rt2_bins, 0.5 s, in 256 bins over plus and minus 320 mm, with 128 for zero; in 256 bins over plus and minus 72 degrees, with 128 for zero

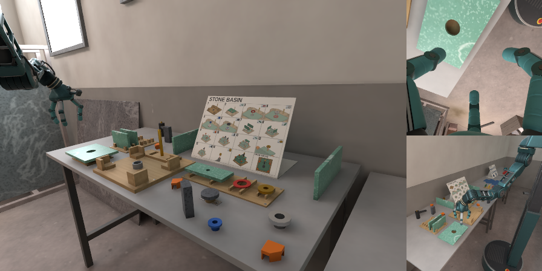R 423 426 209, 2 0 -100, -99 10 -2, 93, tips 0 -55 152, 47 27 152, -47 27 152. Base. Camera -74 -698 383, 78 57 -26, 58 -81 -7

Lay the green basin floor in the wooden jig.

0 128 128 109 128 128 128 93 128 128 128 128 128 128 128 128 128 128 128 128
